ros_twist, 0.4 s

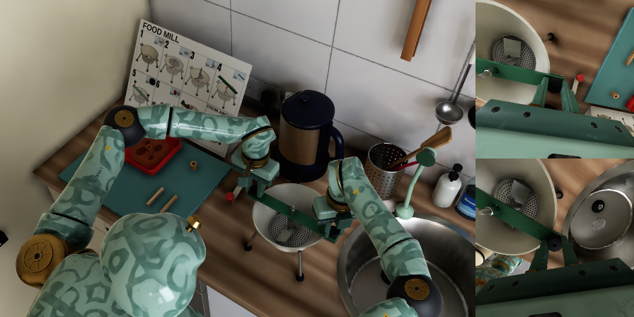R 536 -140 148, 0 0 -100, 70 -71 -1, 25. L 536 85 149, 0 0 -100, -1 100 0, 25. Base. Camera -131 -329 1186, 53 37 -76, 56 -83 -1

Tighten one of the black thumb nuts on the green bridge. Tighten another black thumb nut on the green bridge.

right_twist: {linear: {x: 0.000, y: 0.000, z: 0.000}, angular: {x: 0.00, y: 0.00, z: 0.00}}
right_gripper: {position: 0.040}
left_twist: {linear: {x: 0.000, y: 0.000, z: 0.000}, angular: {x: 0.02, y: 0.00, z: -0.01}}
left_gripper: {position: 0.040}
cmd_vel: {linear: {x: 0.000, y: 0.000}, angular: {z: 0.000}}
